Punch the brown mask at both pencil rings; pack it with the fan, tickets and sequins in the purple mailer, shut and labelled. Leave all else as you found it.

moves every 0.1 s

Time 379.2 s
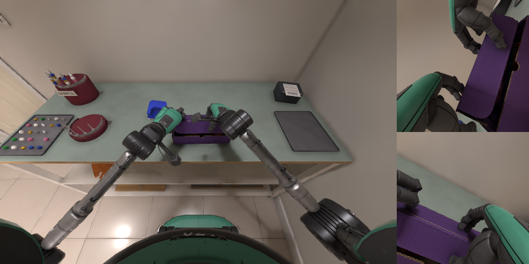C552 R512602344480595525503476597048t515513624i523575625m506577625r490541563l478540557e580596254 L477601342490578562439544434048t515485624i524422625m506422625r490459566l478461560e412596236 E500546

Li500501501
hold
R500501502
hold
R500501503
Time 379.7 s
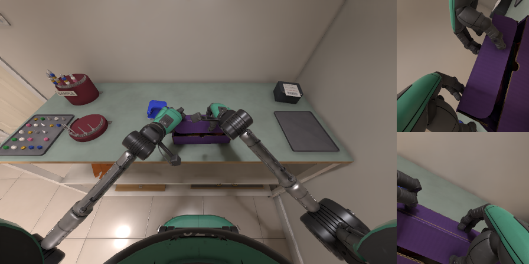C552 R512602344480595525504476597047t515513625i523574625m506576625r490541563l478540557e580596255 L477601342490578562439544434048t515485624i524422626m506422625r490459566l478461560e412596236 E500546

Li500501499
Rt501508500i500497500m500495500
hold
hold
hold
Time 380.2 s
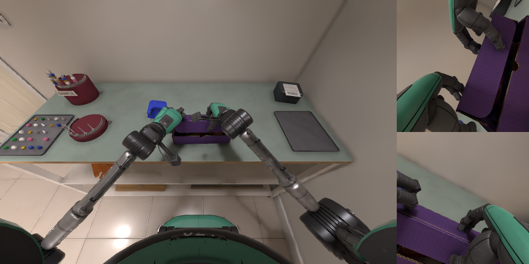C552 R512602345480595525504475597044t515515625i523571625m507575625r490541563l478540557e580596255 L477601342490578562439544434048t515485624i524422625m506422625r490459566l478461560e412596236 E500546

hold
R500504500500499500500 L499498500
R499508499501498500500 L497496500
R499510498501497500500 L495495500i499500500
R499511498500497500500 L495495501i500499500
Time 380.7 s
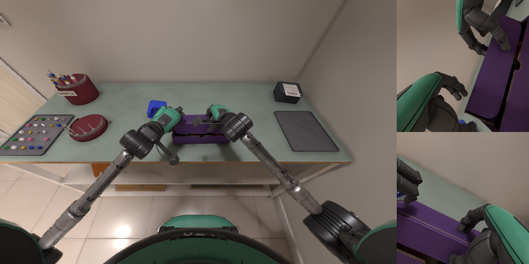C552 R512604344479594526501473596043t515515625i523571625m506575625r490541563l478540557e581596253 L475599342490578562439544434048t515485624i523422625m506422625r490459566l478461560e411596236 E500546

R499511499500497500500 L495495501
R499511499501497500500t500507499m500496500 L495495501
R499508500
hold
hold
hold
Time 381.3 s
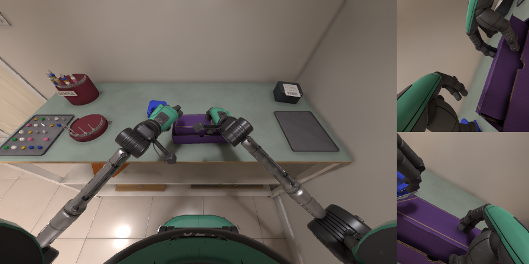C552 R512607344479594528498471596043t515515625i523571625m506574624r490541563l478540557e583597251 L474598342490578562439544434048t515485624i524422625m506422625r490459566l478461560e409595236 E500546

hold
hold
L500501502
hold
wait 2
R499504500t500505499i500501500m500498500 L497493500
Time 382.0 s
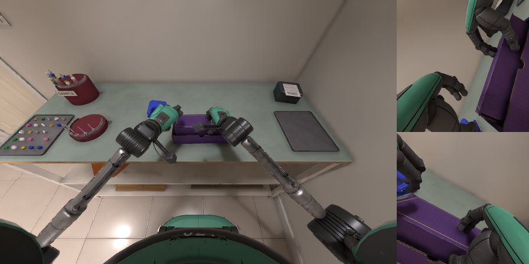C552 R512607344479594528498471596043t515515625i523571625m506574624r490541563l478540557e583597251 L474598342490578562439544434048t515485624i524422625m506422625r490459566l478461560e409595236 E500546

R499505498t500501500i500506500m500504501r500500501l501500501 L495487500
R499506497t500496500i500512500m500509501r500500502 L494484501
R499506496t500494500i500512500m500510501l500500502 L495484501
R500506495t500494500m500509501r500500502 L495484500
R500505494t500497500m500506500l500499501 L495484500
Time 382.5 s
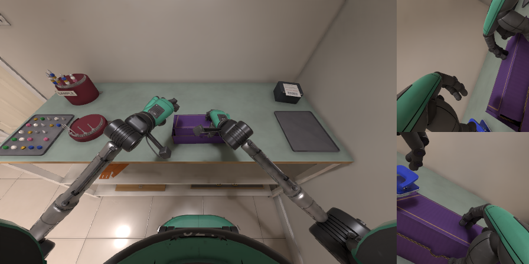C552 R512608342478594528498471596062t515508625i523584625m507587625r490541566l478540559e584597249 L471590342490578562439544434048t515485624i524422625m506422625r490459566l478461560e406593239 E500546

R500506494 L495484499
R500506494m499500500 L495485500
R500507495m499497501 L497491501
R499508495m499494501
R500509496m499492501e502500499 L500500500
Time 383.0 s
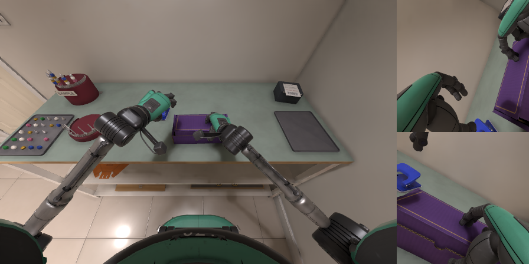C552 R512611339479594528498471596066t515508625i524585625m506593626r490541566l479539560e585597247 L469585342490578562439544434048t515485624i524422625m506422625r490459566l478461560e405591241 E500546

R500508497m499491500e502500499
R500508498m500491500e501500499
R500508499m500491499
R500507499m500490499
Rm499490499
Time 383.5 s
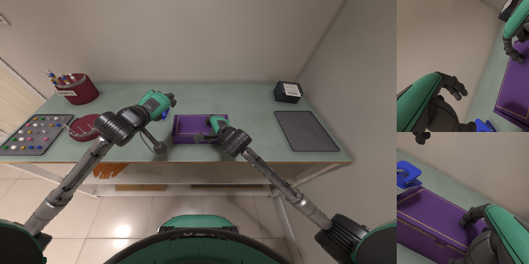C552 R512613339479594528498471596064t515508625i524585625m507588625r490541566l479539560e585597246 L469584342490578562439544434048t515485624i524422625m506422625r490459566l478461560e405591241 E500546

Rm499490499
Rm499490499
Rm499490499
hold
Rm500491500 L500499499
Rm500492500
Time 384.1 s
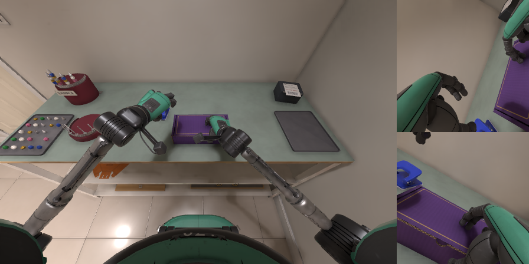C552 R512613339479594528498471596061t515508625i524585625m506583625r490541566l479539560e585597246 L469584342490578562439544434048t515485624i524422625m506422625r490459566l478461560e405591241 E500546

hold
hold
R500503499m499496500
R500505499m499497500
hold
Rm500498500
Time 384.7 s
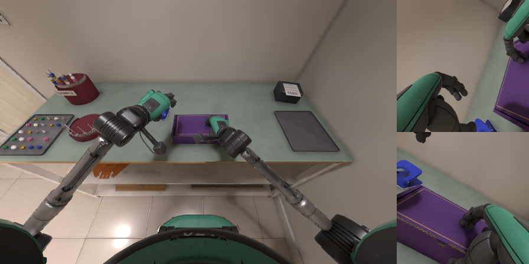C552 R512614339479594528498471596061t515508625i524585625m506583625r490541566l479539560e585597246 L469584342490578562439544434048t515485624i524422625m506422625r490459566l478461560e405591241 E500546

hold
Rm500499501
R500501500
R500492500m500500501
R500481500
R500472501m500502500
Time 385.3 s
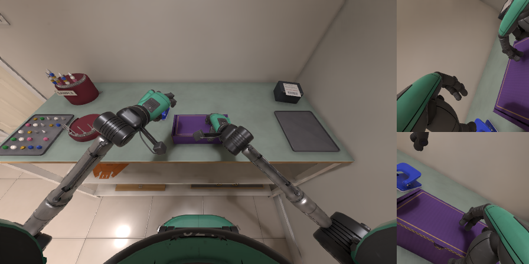C552 R512609338479594527498472596061t515508625i524585625m506583626r490541566l479539560e585597247 L469584342490578562439544434048t515485624i524422625m506422625r490459566l478461560e405591241 E500546

R500471500
R500471500m500502500
R500473500
R500483500500501500500
R500494500
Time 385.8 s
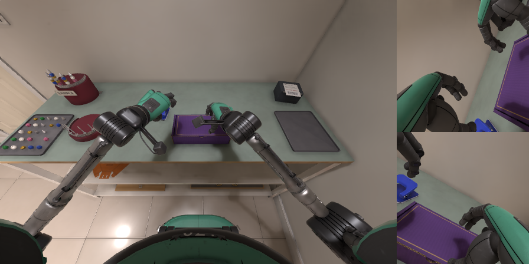C552 R512597338479594527498472596062t515508625i524585625m506585626r490541566l479539560e583596252 L469584342490578562439544434048t515485624i524422625m506422625r490459566l478461560e405591241 E500546

hold
hold
B500499500
B501492500
B503478500
B505463500
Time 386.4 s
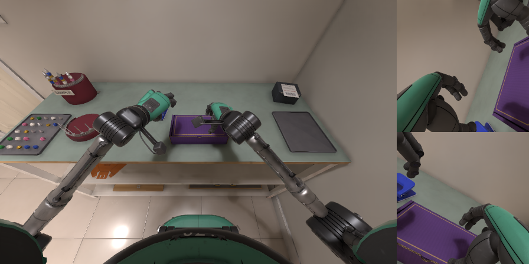C552 R513597339479594527498472596062t515508625i524585625m506585626r490541566l479539560e583596252 L470584342491578562440545434048t515485624i524422625m506422625r490459566l478461560e405591241 E500546

B506452500
B507447500
B507447500
B506452500
B504462500
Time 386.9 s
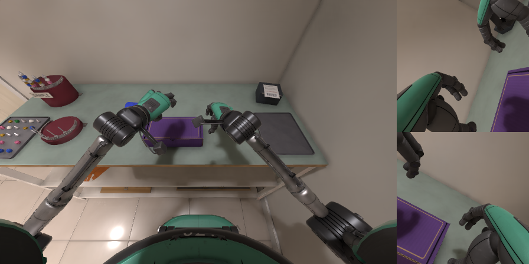C552 R512597339478594527498472596062t515508625i524585625m506585626r490541566l479539560e582596252 L469584342490578562439544434048t515485624i524422625m506422625r490459566l478461560e404591241 E500546

B503477499
B501491499
hold
hold
hold
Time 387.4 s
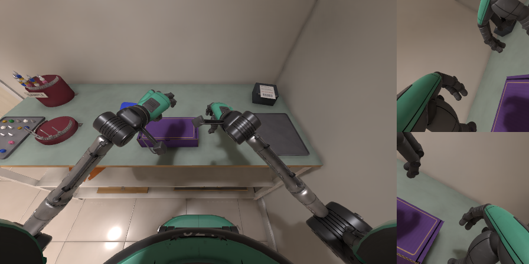C552 R512597339479594527498472596062t515508625i524585625m506585626r490541566l479539560e584596252 L470584342490578562439544434048t515485624i524422625m506422625r490459566l478461560e406591241 E500546

hold
hold
hold
hold
hold
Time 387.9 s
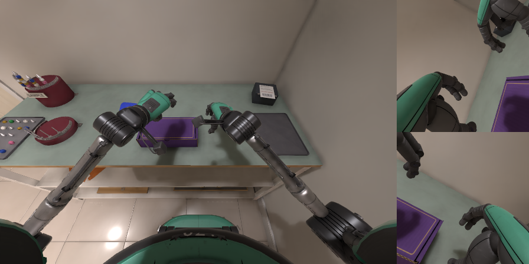C552 R512597339479594527498472596062t515508625i524585625m506585626r490541566l479539560e583596252 L469584342490578562439544434048t515485624i524422625m506422625r490459566l478461560e405591241 E500546

hold
R519499513502504496500i500499500m500499500 L495503502496505499500t500499500i500501500m500501500
R538498527503507491500t500506500i500493500m500493500 L489506503493509499500t500495500i500505500m500505500
R546498533503508489500t500511500i500488500m500487500 L486507505491511498500
R546499533503509489500t500511500i500488500m500488500 L486507505491511498500t500495500i500505500m500505500
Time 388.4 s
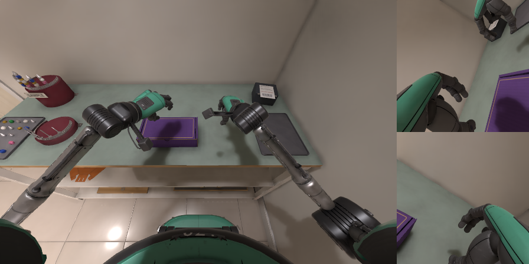C552 R528596349493595532504468595045t515516625i524576625m506575626r490541566l479539560e587594255 L465587343499584554432539438039t515480624i524426625m506426625r490459566l478461560e397585242 E500546

R547498533504509489500t500510500i500495500m500494500 L486506504491511498500t500496500i500504500m500505500
R547498533504509489500t500503500i500496500m500497500e512489510 L486505504491511498500t500496500i500504500m500505500
R546498532504509489500t500503500e511488511 L487506504491511498500t500496500i500504500m500505500
R546499533504509489500t500505499i500496500m500496499r500500499 L487507505491510498500t500496500i500504500m500505500
R546499533504509489500t500502500i500499500m500500499r500499500 L487507505491510497500t500496500i500504500m500505500
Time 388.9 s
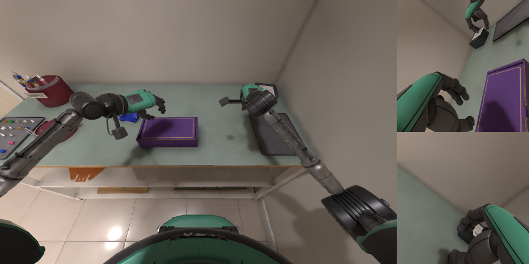C552 R553595367517591537512461591030t515524624i524570625m506569625r490540566l479539559e592588261 L458591345510591539422532446027t515475625i524432625m506434625r490459566l478461560e388574246 E500546

R546499533504509489500 L486507505491511497500t500495500i500504500m500505500
R545498533504508489500 L486507505491511498500t500495500i500504500m500505500
R545498533504508489500 L487507504491511498500t500495500i500504500m500505500
R546499533505509489500r500501500 L488507504491511498500t500495500i500505500m500505500
R546499533505509489500e498489517 L488507505491511498500t500495500i500505500m500505500
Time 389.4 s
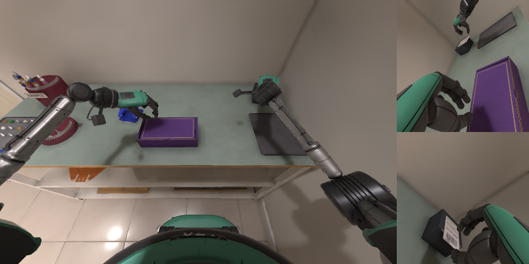C552 R579594385540583539518451585032t515523625i524570625m506571625r490540566l479539559e592583268 L452595346520596520413527458012t515467625i524439625m506442625r490459566l478461560e389572252 E500546

R545499533504508489500 L487507505491511498500t500495500i500505500m500505500
R542499532504508490500 L488507505492510498500t499495500i500505500m500505500
R526500520503505494500 L492504503495506499500t499495500i500505500m500505500
R509499507 Lt500495500i500505500m500504500
Lt500495500i500505500
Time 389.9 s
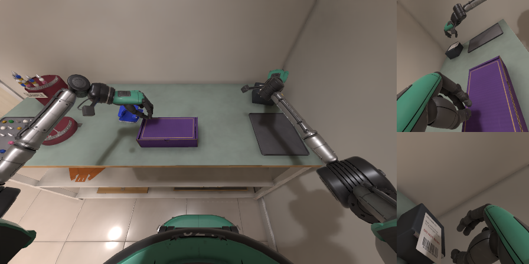C552 R593594395552576538520446582032t515523625i524570625m506571625r490541566l479539559e589579275 L448597347525597509410526466000t515460625i524447626m506449625r490459566l478461560e392572258 E500546

Lt501490496i499505498m499505497r500500499l501500499
Lt503476490i497511495m499511494r500500497l501500497
Lt503473486i496512494m499513492
Lt502483493i498508497m499508496r500500497l501500497
R499500500 Lt501493497i500503499m499503498r500500497l501500498
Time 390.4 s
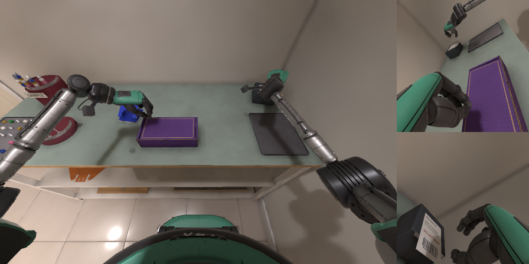C552 R593594395552576538520446581032t515523625i524570625m506571625r490541566l479539559e589579275 L448597348524597509410526466000t515455623i523449625m506451624r490460562l479461556e392572259 E500546

Lt501500500i501501500m501500500r500500497l500500498
Lr500500497l500500498
Lr500499498l500499498
Lt500498499i499501500l500499499
R500506499501500499500 Lr500499500l500499500
R500517497504500499500 Ll500500501
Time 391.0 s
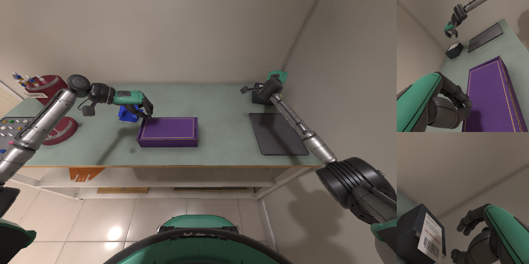C552 R593595395553575539519444581032t515523625i524570625m506571625r490541566l479539559e589579275 L448597348524597509410526466000t515457624i524448626m506450625r490459559l479459554e392572259 E500546

R500526495507499499500 Lr500500501
R501529496507499498500
R502528500507500498500 Lm500501500
R501527505507500499500 Li500502499
R501522508505499499500
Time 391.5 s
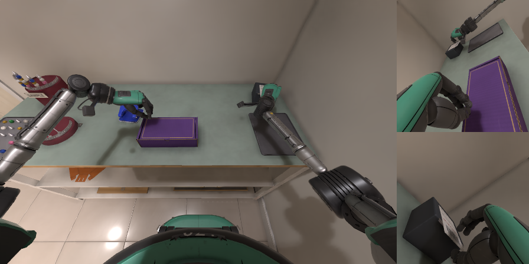C552 R594610396555568548518434573032t515523625i524570625m506571625r490541566l479539559e586584271 L448597348524597509410526466000t515458624i524449625m506450625r490459560l478460554e392572259 E500546

R502511509
R502502509
R502499509 Lt500497499
R502500507
hold
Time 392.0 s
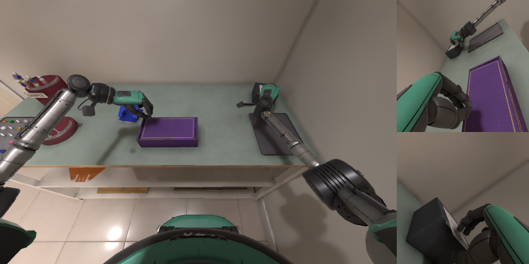C552 R595611400555567549517433572032t515523625i524570625m506571625r490541566l479539559e583583275 L448597348524597509410526466000t515458624i524449625m506450625r490459560l478460554e392572259 E500546

hold
Lt500496499m500502499
hold
Lt500497499
R500499500
R501499500
hold
R501499499
R500499499
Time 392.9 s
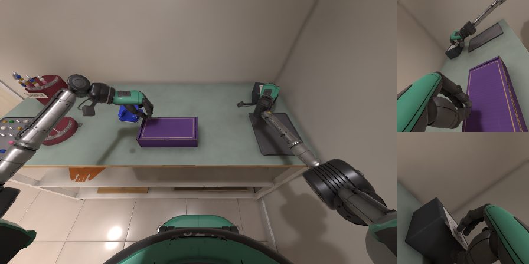C552 R595611400555567549517433572032t515523625i524570625m506571625r490541566l479539559e583583275 L448597348524597509410526466000t515457624i524449625m506450625r490459560l478460554e392572259 E500546

hold
Rt500504500i500497500m500498501
Rt500506500i500495500m500496501
Rt500506500i500495500m500495500
Rt500506500i500494500m500494500
Rt500505500i500499500m500494500
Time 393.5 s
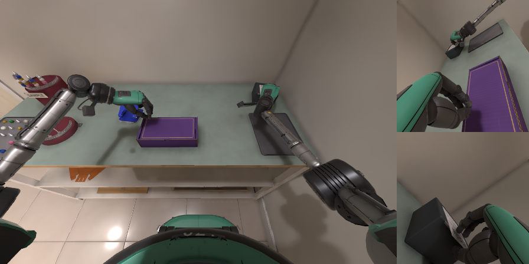C552 R595611400555567550517433572021t515530625i524566626m506565626r490541566l479539559e583583275 L448597348524597509410526466000t515457624i524449625m506450625r490459560l478460554e392572259 E500546

Rt500505500m500494500
Rt500505499m500494499
Rt500505500m500494500
Rt500505500m500499500
hold
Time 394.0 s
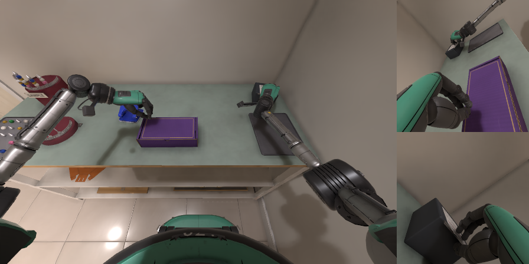C552 R595611400555567550517433572012t515536625i524566626m506561627r490541566l479539559e583583275 L448597348524597509410526466000t515457624i524449625m506450625r490459560l478460554e392572259 E500546

Rt500502499i500498499m500496498
Rt501506498i500495499m500493498r500500499
Rt501507497m500492497r500500497l500501498
Rl501500497
Rr500500497l501500497
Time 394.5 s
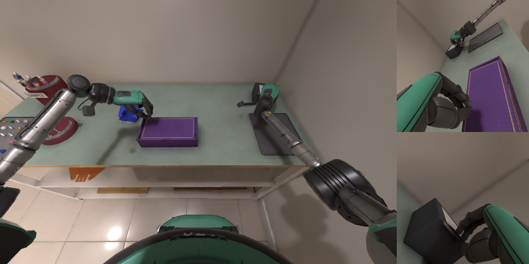C552 R595610400555567550517433572005t514542623i524563625m507560626r490541564l479539558e583583275 L448597348524597509410526466000t515457624i524449625m506450625r490459560l478460554e392572259 E500546

Rr500500497l500501498
hold
Rr499501499l500501499
hold
R500501500
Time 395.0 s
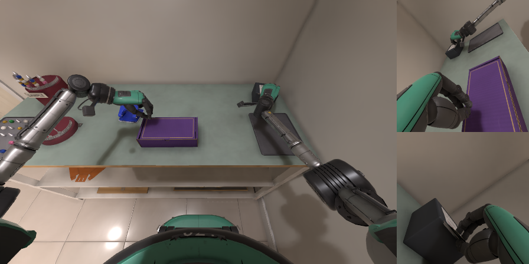C552 R595610400555567550517433572004t514542622i524563625m507559626r490541561l479540555e583583275 L448597348524597509410526466000t515457624i524449625m506450625r490459560l478460554e392572259 E500546

R500499499
R500498499
R499497499t501504499i499498499r500500499l500500499
R499497498t501505499i499498499r500501498
R499496499t501506498i499497499m499495498l500500498
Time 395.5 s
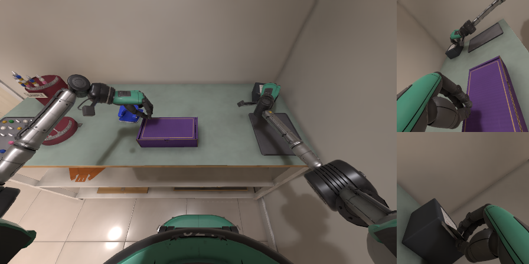C552 R595610400555567549517433573001t515543623i523561624m507557625r490542560l478540554e584583274 L448597347524597509410526466000t515457624i524449625m506450625r490459560l478460554e392572259 E500546

Rt500507498m499494498r500501498
Rt500507497i500497499r500501498l500501498
Rt500508496i500497499m500494497r500501498
Rt500507497m500494497r500501498l500501498
Rt500508497m500493497
